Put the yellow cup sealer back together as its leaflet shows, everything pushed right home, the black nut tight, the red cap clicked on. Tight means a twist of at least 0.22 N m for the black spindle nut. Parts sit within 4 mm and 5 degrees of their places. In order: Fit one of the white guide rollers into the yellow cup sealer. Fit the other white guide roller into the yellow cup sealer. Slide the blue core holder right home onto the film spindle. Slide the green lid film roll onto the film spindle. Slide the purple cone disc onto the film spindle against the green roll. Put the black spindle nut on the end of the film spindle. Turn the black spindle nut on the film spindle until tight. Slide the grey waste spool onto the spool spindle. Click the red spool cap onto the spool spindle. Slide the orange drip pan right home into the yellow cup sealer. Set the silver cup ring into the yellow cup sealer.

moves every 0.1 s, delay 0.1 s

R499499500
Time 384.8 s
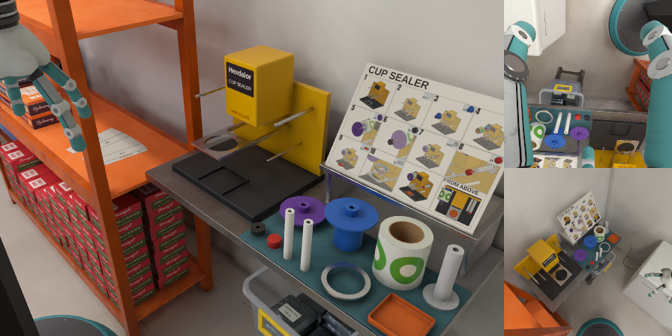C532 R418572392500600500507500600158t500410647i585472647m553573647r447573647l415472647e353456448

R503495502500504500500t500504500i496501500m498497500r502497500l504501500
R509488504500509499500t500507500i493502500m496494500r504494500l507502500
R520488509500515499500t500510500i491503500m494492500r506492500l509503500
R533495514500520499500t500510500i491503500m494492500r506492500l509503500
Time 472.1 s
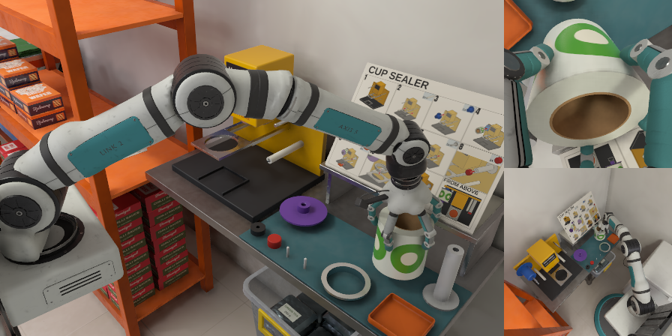C532 R585663450521596516566474571117t500433647i562479647m539553647r460552647l439479647e476568423

R460468521485484499500
R458472526484482499500
R457476529484481499500
R456479530484480499500
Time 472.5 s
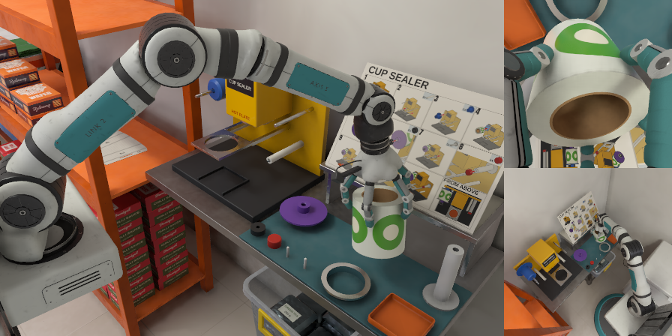C532 R569651458521598500546490588117t500433647i562479647m540553647r460553647l439479647e464553429

R456481530483479498500
R456483531483478498500
R457485531484478498500
R457487531485478497500l540512491
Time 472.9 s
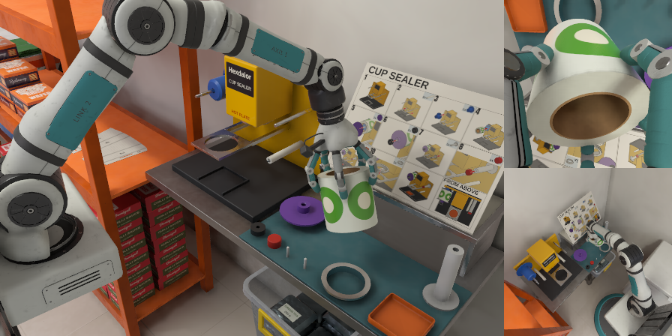C532 R550643471527595484516512598117t500433647i562479647m540553647r461553647l439480647e450543436

R457488530485477496500
R457489530485477496500
R458490529485478496500
R459491528485478495500
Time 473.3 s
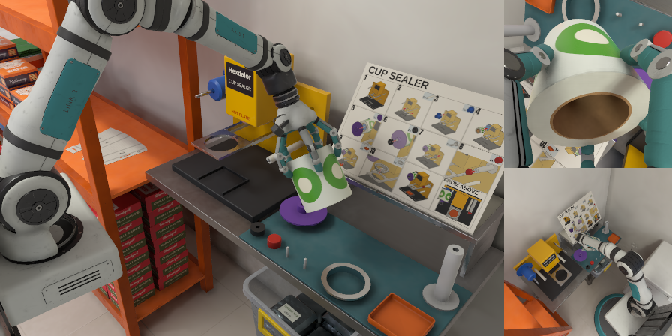C532 R531639484540588474483535592117t500433647i562479647m540553647r461553647l439480647e437537441

R459492527486477495500
R458493527486477494500l540511491
R458494527486477493500
R459495527487477493500
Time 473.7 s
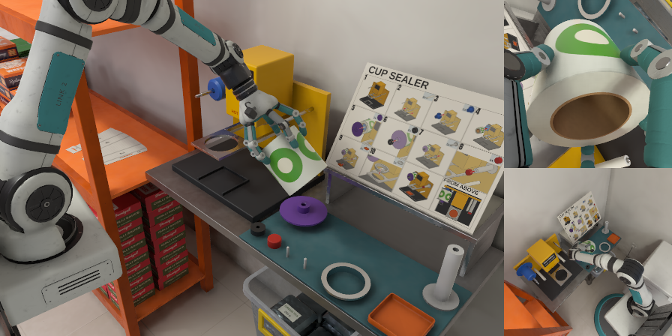C532 R514636497556578473457555571117t500433647i562479647m540553647r461553647l439480647e426534444

R459496525488477493500
R459496525488476493500
R458496526488476492500
R457498526489477491500
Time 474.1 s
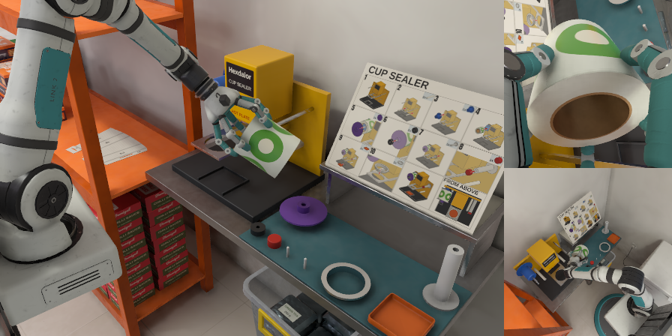C532 R496635509572567483443571540117t500433647i562479647m540554647r461553647l439480647e417532445

R457499526489477491500m473464491r529468492l541510491
R457499526490476490500
R456499525491476490500
R455499525491477490500
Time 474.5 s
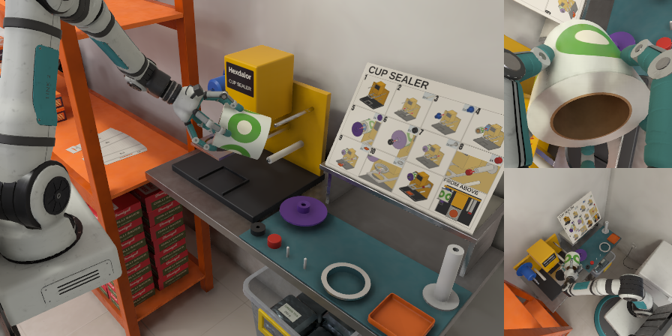C532 R477635522583555502445583506117t500433647i562480647m540554647r461553647l439480647e409531447

R455500526492478489500
R456502527493478489500
R456503526494478490500
R457503526495479490500
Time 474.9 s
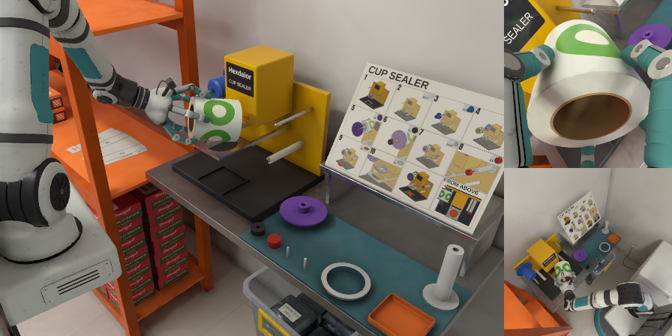C532 R457636535586544525461589478117t500433647i562480647m540554647r461553647l439480647e401533451

R457504527496480490500
R458505528497481490500
R461505528498483490500
R468504528499485491500
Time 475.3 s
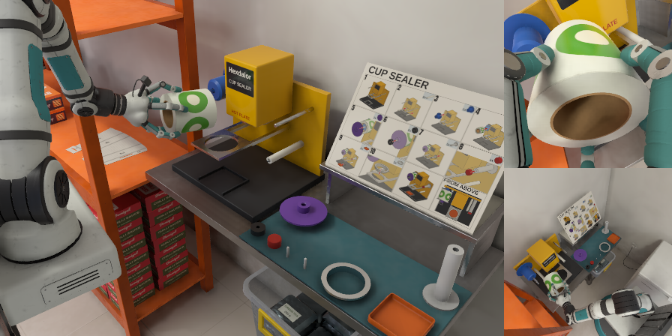C532 R438639549580535548483591462117t500433647i562480647m539554647r461553647l439480647e395536456

R483503526500490493500
R498501520501495495500
R504499510
R502497502502499499500
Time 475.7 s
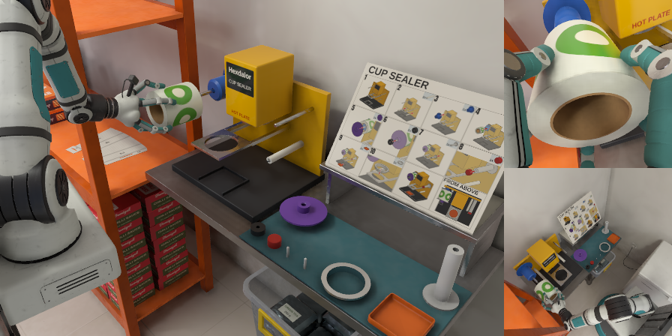C532 R429641561575529560499591458117t500434647i562480647m539554647r461553647l439480647e392541463

hold
hold
hold
Rt500528496m474463491r530468492l541509491
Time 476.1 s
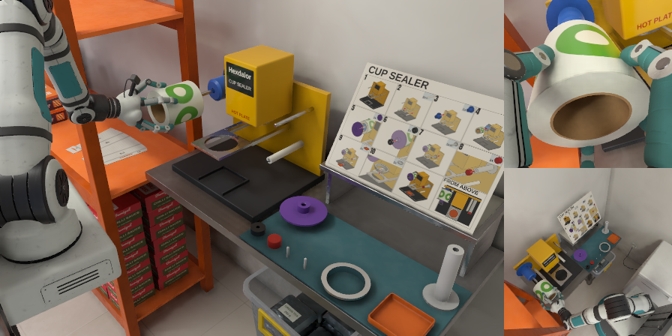C532 R429641562574528561499591459117t500433647i562480647m539554647r461553647l439480647e392541463

R501497498502500498500
R501497497
R501497497
hold
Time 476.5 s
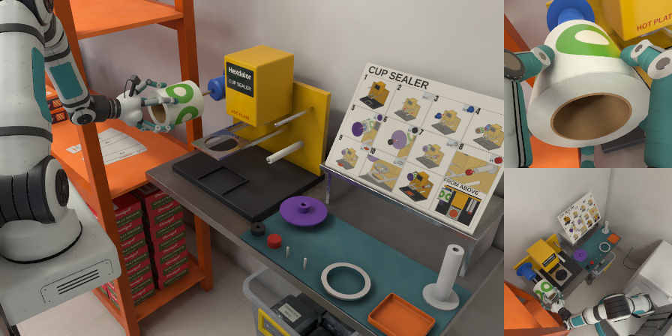C532 R430641562574527561500591460117t500434647i562480647m540554647r461553647l439480647e392541463

hold
hold
hold
hold
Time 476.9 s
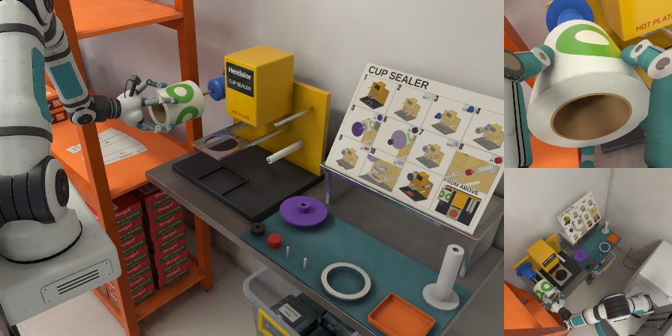C532 R430641561574527561500592460117t500434647i562480647m540554647r461553647l439480647e392541463

hold
hold
hold
hold
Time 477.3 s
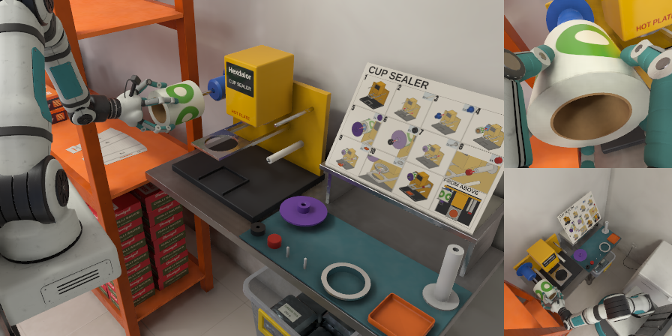C532 R430641561574527561500592460117t500434647i562480647m540554647r461553647l439480647e392541463

R503497503
R508496509502501498500
R513496513
R516497515
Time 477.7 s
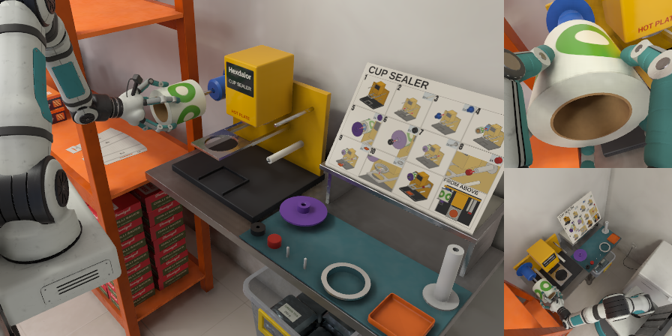C532 R432641564575527561500592460117t500434647i562480647m540554647r461554647l439480647e393542465

R522497520
R527497525
R524497521
R516497513
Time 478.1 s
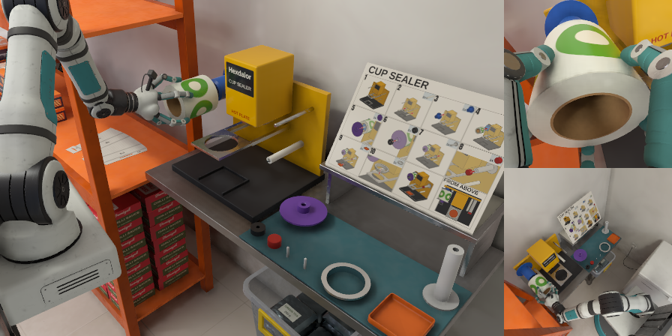C532 R441641573575526561500592460117t500434647i562480647m540554647r461554647l439480647e397546469

R509496508
R507496506
Ri457515490r531468492l541508492
hold
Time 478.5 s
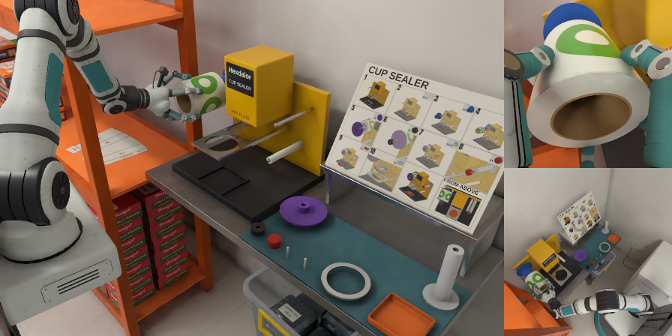C532 R447641579575526561500592460117t500434647i562480647m540554647r461554647l439480647e400548472

R499497498
hold
hold
hold
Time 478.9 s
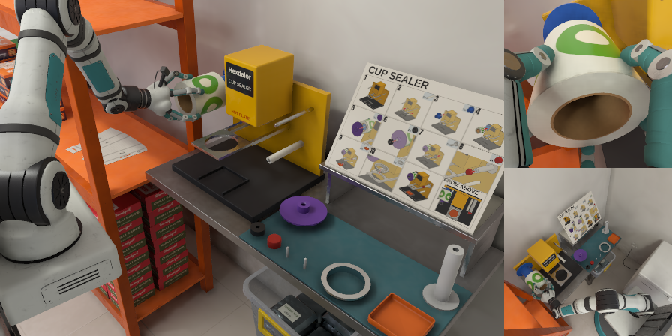C532 R447641579575526561500592460117t500434647i562480647m540554647r461554647l439480647e400548472

hold
hold
hold
hold
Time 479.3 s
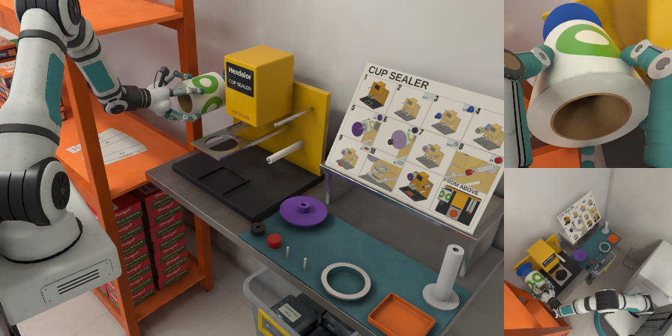C532 R447641579575526561500592460117t500434647i562480647m540554647r461554647l439480647e400548472

hold
R513497512
R527497525
R533497530
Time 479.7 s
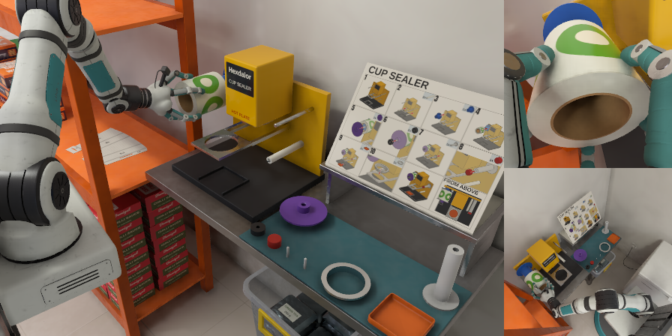C532 R449641581575526561500592460117t500434647i562480647m540554647r461554647l439480647e401550473

R529496527
R521496518
R512496510
R505496503
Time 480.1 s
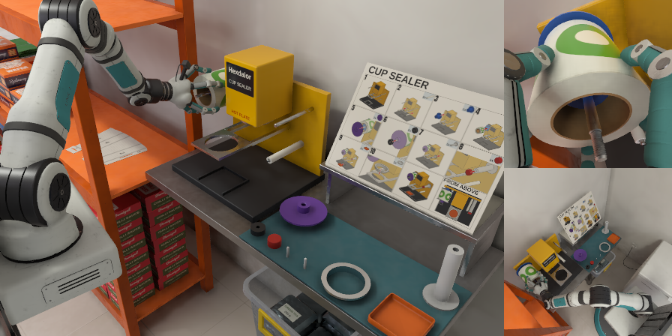C532 R462641594575526561500592460117t500434647i562480647m540554647r461554647l439480647e407556479

hold
hold
hold
hold
